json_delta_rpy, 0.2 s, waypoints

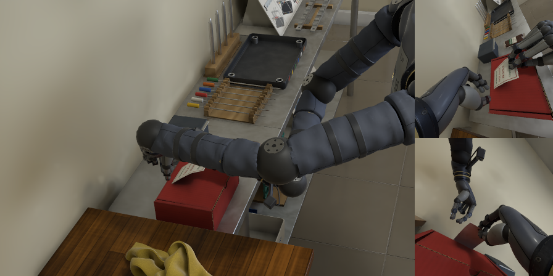R 578 41 143, 94 -17 -31, 30 -7 95, 0, tips 15 41 123, 24 52 125, 7 52 125, -10 42 56, -22 42 51. L 673 95 148, -1 -6 -100, -26 97 -5, 13, tips 15 -33 125, 23 -61 126, 6 -61 125, -10 -40 66, -21 -39 59. Camera 293 1419 1182, 16 -81 -57, -99 -15 -7

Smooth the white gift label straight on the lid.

{"right": {"position": {"x": -5.1, "y": 0.9, "z": -13.2}, "rotation": {"roll": 0.0, "pitch": -0.1, "yaw": 0.0}, "thumb": {"thumb_x": 1.0, "thumb_y": 11.8, "thumb_z": -3.5}, "index": {"index_x": -1.8, "index_y": -6.8, "index_z": -2.7}, "middle": {"middle_x": -1.3, "middle_y": -6.8, "middle_z": -2.8}, "ring": {"ring_x": -0.1, "ring_y": 0.4, "ring_z": 0.0}, "little": {"little_x": 0.3, "little_y": 0.0, "little_z": -0.1}}, "left": {"position": {"x": -10.5, "y": -29.7, "z": -15.2}, "rotation": {"roll": 0.0, "pitch": 0.0, "yaw": -0.1}, "thumb": {"thumb_x": 0.4, "thumb_y": -0.3, "thumb_z": 0.1}, "index": {"index_x": 0.0, "index_y": -0.2, "index_z": 0.1}, "middle": {"middle_x": 0.0, "middle_y": -0.2, "middle_z": 0.1}, "ring": {"ring_x": 0.0, "ring_y": 0.0, "ring_z": 0.2}, "little": {"little_x": 0.1, "little_y": 0.0, "little_z": 0.3}}}
